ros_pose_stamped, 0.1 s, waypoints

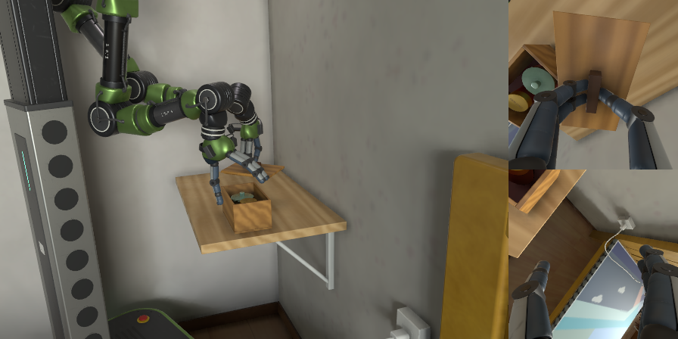R 203 -484 171, 22 -46 -86, 36 -79 50, 126, tips 0 -75 146, 12 74 147, -12 74 147. L 453 -232 140, 0 0 -100, 93 36 0, 10, tips 0 14 144, 12 -13 146, -12 -14 146. Base. Camera -424 -1310 515, 61 74 -27, 76 -64 -5
right_pose: {position: {x: 0.2026, y: -0.4844, z: 0.1713}, orientation: {x: 0.943, y: 0.207, z: 0.058, w: 0.254}}
right_gripper: {position: 0.1261}
right_thumb: {thumb_x: 0.0000, thumb_y: -0.0749, thumb_z: 0.1456}
right_index: {index_x: 0.0115, index_y: 0.0737, index_z: 0.1467}
right_middle: {middle_x: -0.0115, middle_y: 0.0737, middle_z: 0.1467}
left_pose: {position: {x: 0.4533, y: -0.2321, z: 0.1401}, orientation: {x: -0.565, y: -0.825, z: -0.002, w: 0.001}}
left_gripper: {position: 0.0102}
left_thumb: {thumb_x: 0.0000, thumb_y: 0.0138, thumb_z: 0.1445}
left_index: {index_x: 0.0115, index_y: -0.0133, index_z: 0.1465}
left_middle: {middle_x: -0.0115, middle_y: -0.0137, middle_z: 0.1462}
base: {forward: 0.0000, left: 0.0000, turn_left: 0.000}

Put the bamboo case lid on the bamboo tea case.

right_pose: {position: {x: 0.2024, y: -0.4843, z: 0.1709}, orientation: {x: 0.942, y: 0.211, z: 0.059, w: 0.255}}
right_index: {index_x: 0.0115, index_y: 0.0736, index_z: 0.1468}
right_middle: {middle_x: -0.0115, middle_y: 0.0736, middle_z: 0.1468}
left_pose: {position: {x: 0.4452, y: -0.2729, z: 0.1478}, orientation: {x: -0.667, y: -0.745, z: 0.002, w: -0.002}}
left_gripper: {position: 0.0000}
left_thumb: {thumb_x: 0.0000, thumb_y: -0.0051, thumb_z: 0.1355}
left_index: {index_x: 0.0115, index_y: 0.0028, index_z: 0.1397}
left_middle: {middle_x: -0.0115, middle_y: 0.0007, middle_z: 0.1397}
base: {forward: -0.0002, left: -0.0005, turn_left: 0.000}
